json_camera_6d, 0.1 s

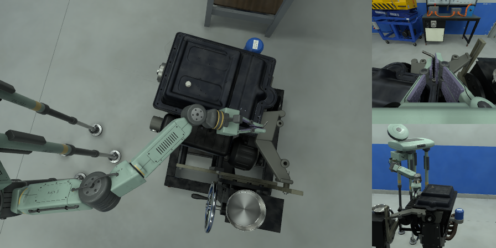R 254 15 872, 93 18 31, -13 98 -16, 4. Camera 1885, 0 -17 -99
{"arm": {"position": [0.254, 0.015, 0.872], "rotation": [0.331, -0.109, -0.937, -0.132, 0.978, -0.161], "gripper": 0.004}}

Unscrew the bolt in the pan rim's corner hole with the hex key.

{"arm": {"position": [0.252, 0.015, 0.872], "rotation": [0.313, -0.068, -0.947, -0.261, 0.953, -0.155], "gripper": 0.000}}
